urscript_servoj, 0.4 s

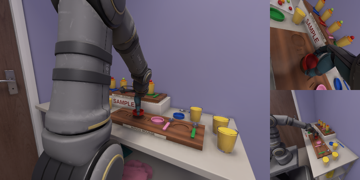R joints -10 3 3 120 25 24 -37, 465 136 54, 0 -1 -100, 87 50 0, 52, tips 13 6 105, 20 71 105, 6 72 105. Torso joints 439. Base. Camera -40 -154 283, 83 51 -21, 52 -85 0
servoj([-0.1757, 0.0506, 0.0492, 2.0878, 0.4397, 0.4125, -0.6527])
rq_move(89)
set_thumb([0.013, 0.006, 0.105])
set_index([0.020, 0.071, 0.105])
set_middle([0.006, 0.072, 0.105])
set_torso([0.439])
set_base([0.000, 0.000, 0.0000])

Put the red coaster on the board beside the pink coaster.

servoj([-0.1695, 0.0666, 0.0498, 2.0856, 0.4679, 0.4114, -0.6790])
rq_move(137)
set_thumb([0.013, 0.014, 0.105])
set_index([0.020, 0.066, 0.105])
set_middle([0.006, 0.070, 0.105])
set_base([0.000, 0.000, 0.0001])
